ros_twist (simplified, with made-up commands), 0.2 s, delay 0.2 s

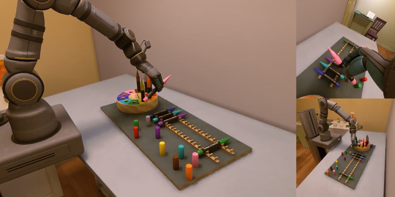R 500 -43 157, 35 13 -93, 3 -99 -12, 11, tips 13 26 104, 17 50 105, 4 50 105. Base. Camera 63 -745 474, 44 80 -40, 86 -51 -7

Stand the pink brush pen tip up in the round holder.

twist: {linear: {x: -0.061, y: 0.187, z: 0.051}, angular: {x: -0.09, y: -0.72, z: -0.03}}
gripper: {position: 0.000}
thumb: {thumb_x: 0.000, thumb_y: 0.000, thumb_z: 0.000}
index: {index_x: 0.000, index_y: 0.000, index_z: 0.000}
middle: {middle_x: 0.000, middle_y: 0.000, middle_z: 0.000}
cmd_vel: {linear: {x: 0.000, y: 0.000}, angular: {z: 0.00}}
